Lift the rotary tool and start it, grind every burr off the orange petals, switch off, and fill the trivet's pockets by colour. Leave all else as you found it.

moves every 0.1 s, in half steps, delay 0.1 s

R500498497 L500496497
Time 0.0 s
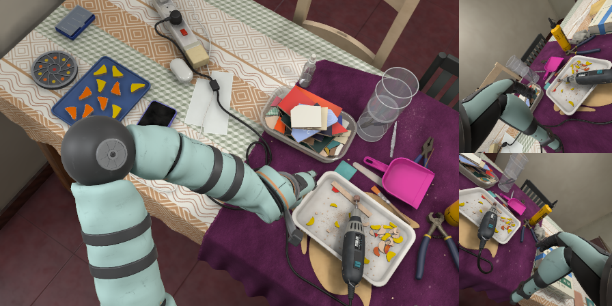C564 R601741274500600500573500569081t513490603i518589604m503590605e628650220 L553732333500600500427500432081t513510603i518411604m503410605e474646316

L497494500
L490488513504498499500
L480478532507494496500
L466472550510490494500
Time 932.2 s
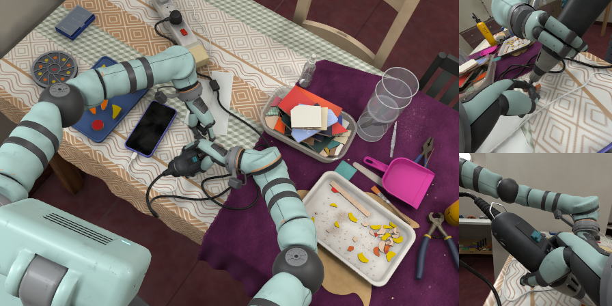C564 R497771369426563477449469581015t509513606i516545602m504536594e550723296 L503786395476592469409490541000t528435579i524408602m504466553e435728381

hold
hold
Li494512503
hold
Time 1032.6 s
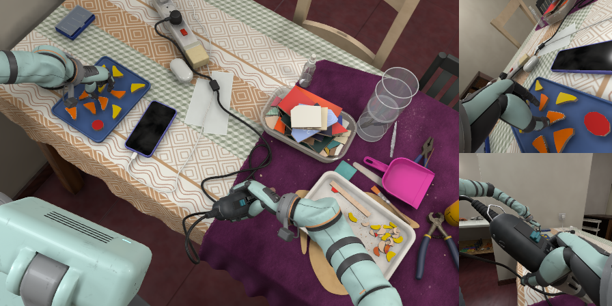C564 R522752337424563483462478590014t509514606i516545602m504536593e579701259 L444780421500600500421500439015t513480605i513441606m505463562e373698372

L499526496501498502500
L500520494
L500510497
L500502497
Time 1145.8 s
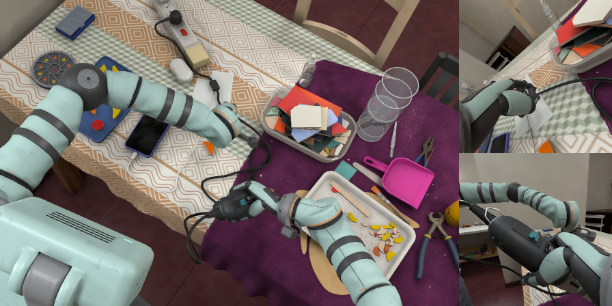C564 R522752336420556479462480590014t509514606i516545602m504535593e579702261 L522779399500600500488500401000t527435579i524408602m504467554e450707378

hold
hold
Lt500502503i499500500
Lt499515516i496501501m500499501
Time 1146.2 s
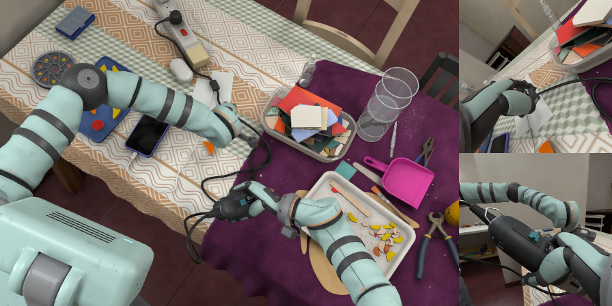C564 R522752336420556479462480590014t509514606i516545602m504535593e579702261 L522779399500600500488500401000t527435579i524408602m504467554e450707378

Lt494539526i492502502m501499504
Lt490561522i492503502m501498507
Lt488555511i493503501
Lt490542499m500498504
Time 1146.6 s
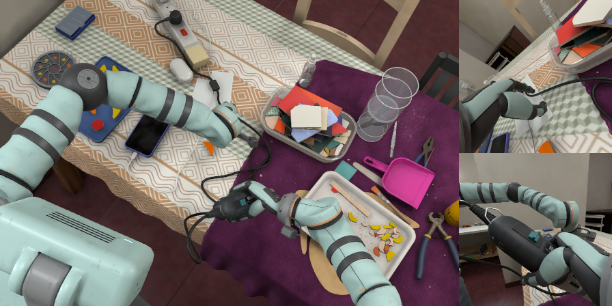C564 R522752336420556479462480590014t509514606i516545602m504535593e579702261 L522779399500600500488500401030t521480606i516409604m505465559e450707378

Lm500499502
hold
Lt499502499i500501500
L496496495500504500500t499491501i499506501
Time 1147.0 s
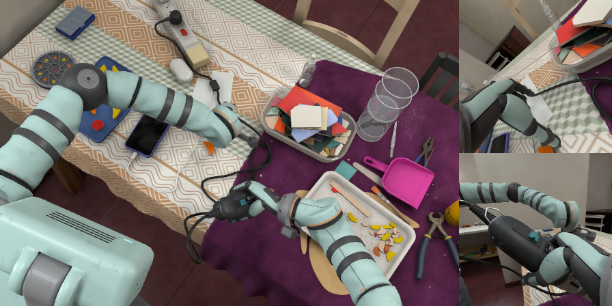C564 R522752336420556479462480590014t509514606i516545602m504535593e579702261 L522779399500600500488500401058t513509604i513412604m505464562e450707378

L492498494500512500500t500485501i500511501
L485498489500524500500t500486501i500510500
L480500483499536498500t500488500i500507499
L476502478499546498500t500488500i500507499
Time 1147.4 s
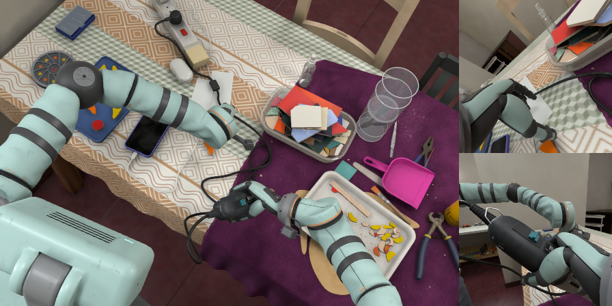C564 R522752336420556479462480590014t509514606i516545602m504535593e579702261 L521780398500600501479500402040t513497605i513424606m505464562e446707380

L472502476500552500500t500487500i500510500e449498517
L472502476500552500500i500511500e449496514
L473502478500548500500t500498500i500507500
L480500483498538501500t500498500i500506500
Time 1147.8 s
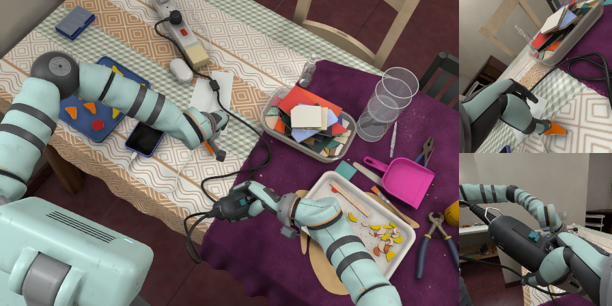C564 R522752337420556479462480590014t509514606i516545602m504535593e579702261 L516781393500600501445501417021t513483605i513435606m505464562e435706384

L487498488497526500500t500496499i500506499
L491498492499516498500t501486497i501514497m500500498
L495498497500506500500t500499500i499500500m500500501
Lt500503501i500496501
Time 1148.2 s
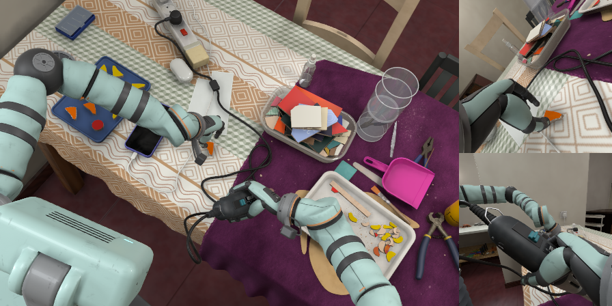C564 R522752337420556479462480590014t509514606i516545602m504535593e579702261 L513781391500600500428500431011t513478604i513444605m505464561e428706385

hold
Li500498500
L497500497
L497508497
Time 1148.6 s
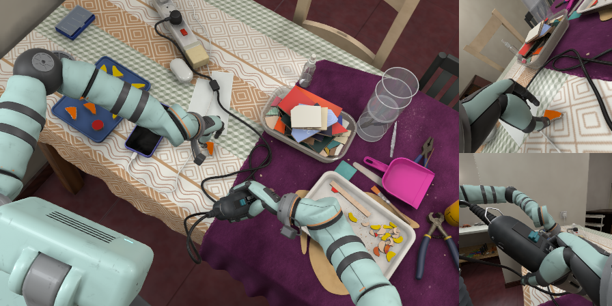C564 R522752337420556479462480590014t509514606i516545602m504535593e579702261 L513781391500600500428500431015t513480605i513441605m505464563e428706385

L499516498
L500520497
L499516498
L499510498
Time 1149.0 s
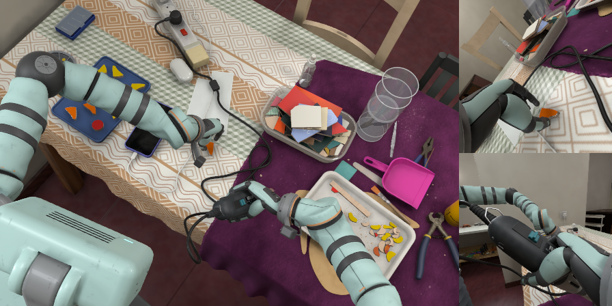C564 R522752337420556479462480590014t509514606i516545602m504535593e579702261 L513785391500600500428500431015t513480605i513441605m505464563e429708385

L497504497
L497500497
hold
hold
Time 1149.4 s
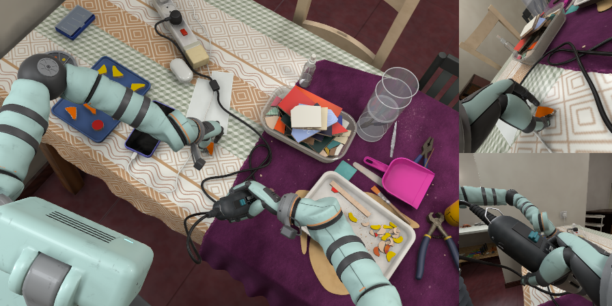C564 R522752337420556479462480590014t509514606i516545602m504535593e579702261 L513787391500600500428500431015t513480605i513441605m505464563e429710385

Lt500496500i500501500
Lt500493500i500504500
hold
Lt500494499i500504500
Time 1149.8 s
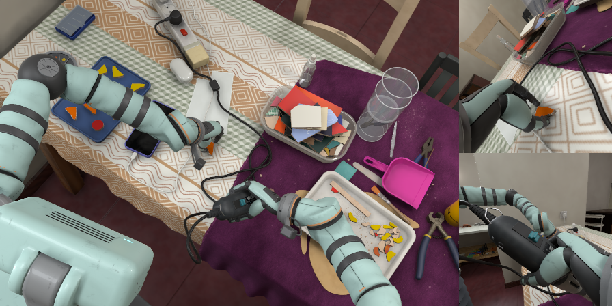C564 R522752337420556479462480590014t509514606i516545602m504535593e579702261 L513787391500600500428500431011t513476605i513442605m505464563e429710385

Lt500497499i500502500m500500499
Lt500495499i501505499m500500498
Lt500496499m500500497
Lt500494499i501506499m500500497
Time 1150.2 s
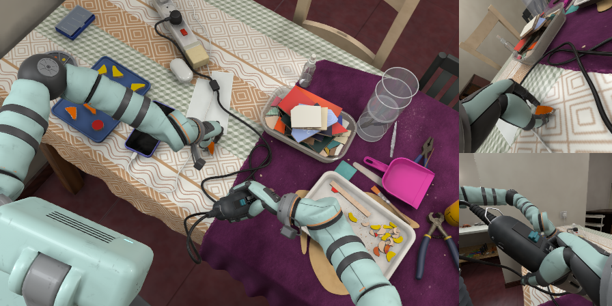C564 R522752337420556479462480590014t509514606i516545602m504535593e579702261 L513787391500600500428500431009t513475605i513443606m505464561e429710385

Lm500500497
hold
hold
Lm500499498
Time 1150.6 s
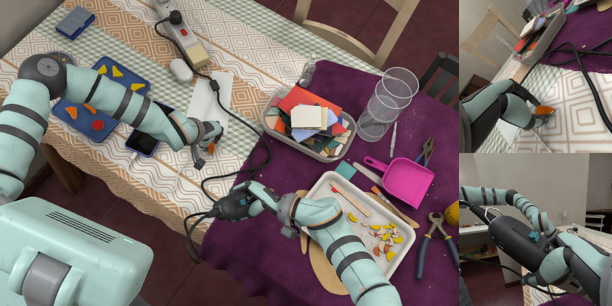C564 R522752337420556479462480590014t509514606i516545602m504535593e579702261 L513787391500600500428500431009t513475605i513443606m505464558e429710385

hold
hold
L499496498500506500500
L500494497500514500500
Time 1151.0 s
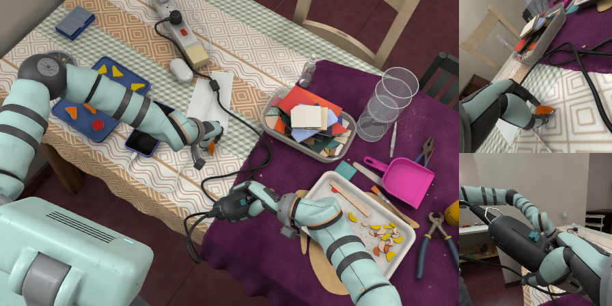C564 R522752337420556479462480590014t509514606i516545602m504535593e579702261 L513787391500600500428500431009t513475605i513443606m505463557e429710385

L499494496500532500500
L498494494500548500500e488486502
L499496493500558500500
L499498493500562500500
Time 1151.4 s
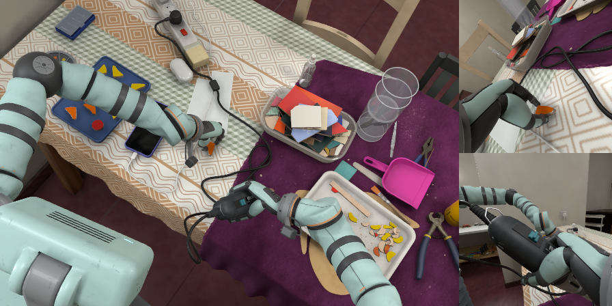C564 R522752337420556479462480590014t509514606i516545602m504535593e579702261 L513787390499600500411500454009t513475605i513443606m505463556e427707385

L499496493499560498500
L500496494500558500500e512494498
L500496494501560502500
L501496492500562500500
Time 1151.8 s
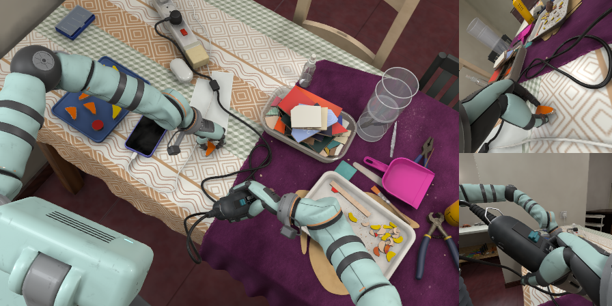C564 R522752336420556479462480590014t509514606i516545602m504535593e579702261 L513787389499600500400499497009t513475605i513443606m505463556e427706385

L499496490499564498500
L499496490499564498500
L499498490499564498500
L499498490500564500500
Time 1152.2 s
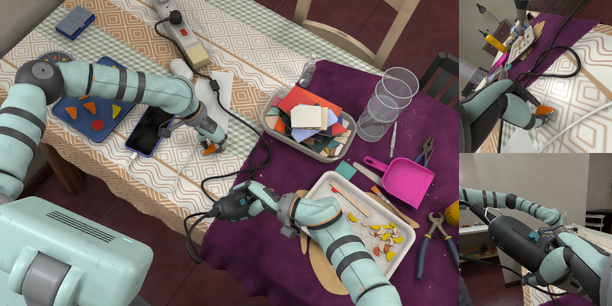C564 R522752337420557479462480590014t509514606i516545602m504535593e579702261 L514787388500600500410500544009t513474605i513443606m505463556e428719384

L501496492500564500500
L501496492500562500500
L501496492502562499500e563532475
L499496493503562500500e569536467
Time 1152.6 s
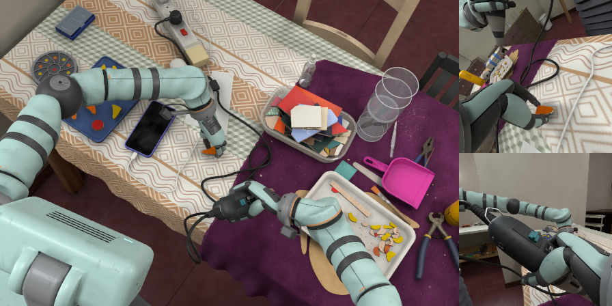C564 R522752337420557479462480590014t509514606i516545602m504535593e579702261 L514787387500600499436501577009t513474605i513443606m505463556e435723382

L498498491501560502500
L498498491501556502500e577520461
L499498493501542502500e562516465
L496500495501524502500t501495499
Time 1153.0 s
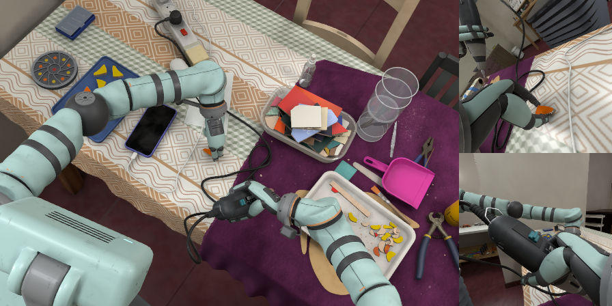C564 R522752336420556479462480590014t509514606i516545602m504535593e579702261 L515787386501600499476501597009t513474605i513443606m505463556e449729375

L497498497
hold
L495498497501500502500
hold
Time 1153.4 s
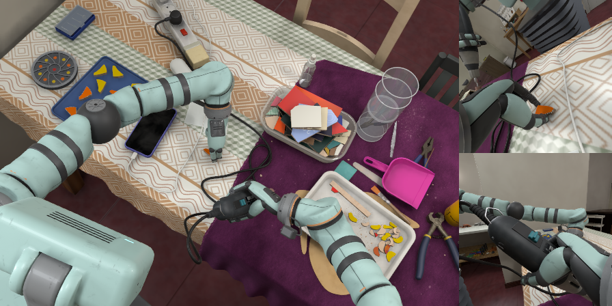C564 R522752336420557479462480590014t509514606i516545602m504535593e579702261 L515787385500600499487501599009t513475605i513443606m505463556e453730373

Lt501496499i500505499
Lt500498500i500502500
Lt500501500i500499500
hold
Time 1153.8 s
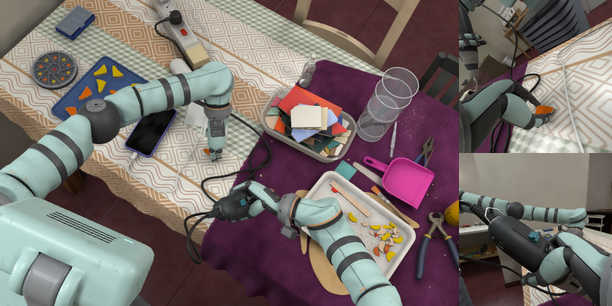C564 R522752336420556479462480590014t509514606i516545602m504535593e579702261 L515787385500600500487500599009t513475605i513443606m505463556e453730373

Lt500502500i500498500
Lt500503500i500498500
Lt500506500i500495500
Lt500509500i500494500m500500503
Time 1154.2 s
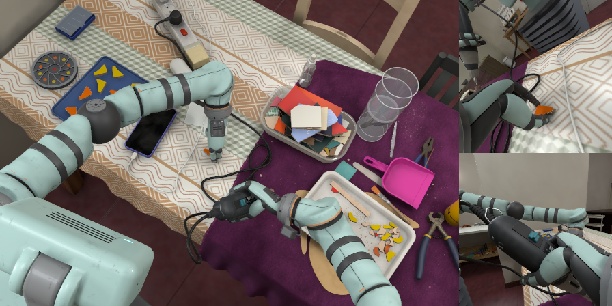C564 R522752336420556479462480590014t509514606i516545602m504535593e579702261 L515787385500600500487500599012t513476605i513441606m505463556e453730373

Lt500509499i500494499m500501504
Lm500500504
Lt499504499m500500503
L497496497t499500500i499503500m500500502
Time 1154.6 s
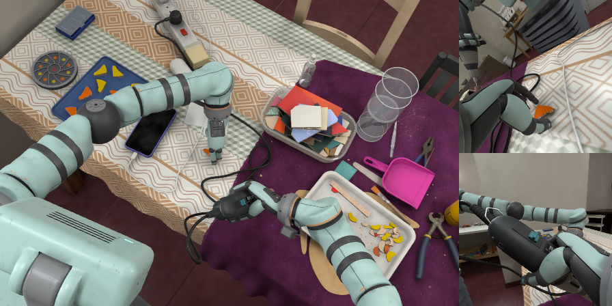C564 R522752336420556479462480590014t509514606i516545602m504535593e579702261 L515788386500600500487500599023t513485604i513435605m505463560e453730373

Lt500490499i500508499m500500501
Lt502477495i502520496m500500498
Lt503466488i504529489m500500497
Lt502475491i503522492
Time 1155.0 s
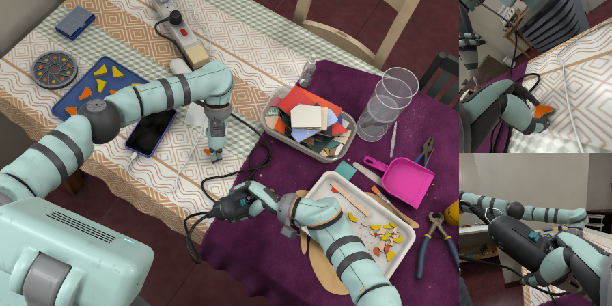C564 R522752336420556479462480590014t509514606i516545602m504535593e579702261 L515788386500600500487500599007t513474603i514445604m505463561e453730373

Lt501485496i499515496m500500497
Lt504495499i496507498
Lt505502501i499499501m500500497
L497492497t502505501i500494501
